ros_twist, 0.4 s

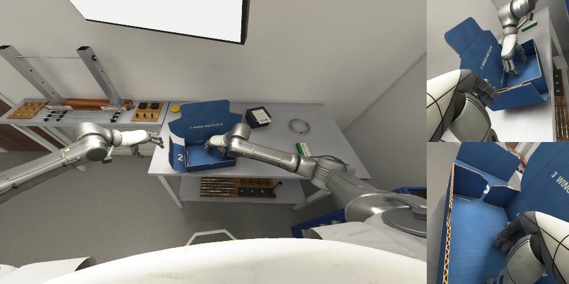R 564 -65 799, 0 1 -100, 53 85 0, 54, tips 13 16 134, 25 86 135, 7 86 135, -11 86 132. L 527 231 926, 7 -13 -99, -47 87 -15, 78, tips 11 -5 134, 25 -101 136, 6 -98 136, -11 -99 131. Base. Head -6 53. Camera 124 -6 1490, 60 -7 -80, -11 -99 0

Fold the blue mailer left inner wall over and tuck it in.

right_twist: {linear: {x: 0.000, y: 0.001, z: 0.000}, angular: {x: 0.00, y: 0.00, z: 0.00}}
right_gripper: {position: 0.064}
right_thumb: {thumb_x: 0.000, thumb_y: 0.000, thumb_z: 0.000}
right_index: {index_x: 0.000, index_y: 0.000, index_z: 0.000}
right_middle: {middle_x: 0.000, middle_y: 0.000, middle_z: 0.000}
right_ring: {ring_x: 0.000, ring_y: 0.000, ring_z: 0.000}
left_twist: {linear: {x: 0.023, y: 0.013, z: -0.013}, angular: {x: -0.37, y: -0.27, z: -0.46}}
left_gripper: {position: 0.058}
left_thumb: {thumb_x: 0.003, thumb_y: -0.016, thumb_z: 0.000}
left_index: {index_x: 0.000, index_y: 0.033, index_z: 0.000}
left_middle: {middle_x: 0.000, middle_y: 0.020, middle_z: 0.000}
left_ring: {ring_x: 0.000, ring_y: 0.018, ring_z: 0.000}
cmd_vel: {linear: {x: 0.000, y: 0.000}, angular: {z: 0.000}}
head: {pan: 0.00, tilt: 0.00}
